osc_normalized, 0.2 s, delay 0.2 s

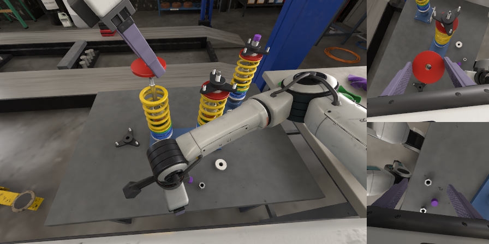R 258 19 770, 0 0 -100, 97 26 0, 102. L 478 56 1096, 21 -36 -91, -86 -50 0, 82. Base. Head -3 52. Camera 145 -4 1283, 61 -4 -79, -6 -100 0

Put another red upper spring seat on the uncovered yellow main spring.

[0.001, 0.000, -0.101, 0.000, 0.000, 0.000, 0.03, 0.000, 0.005, -0.083, 0.000, 0.000, 0.000, -0.13, 0.000, 0.000, 0.000, 0.000, 0.000]
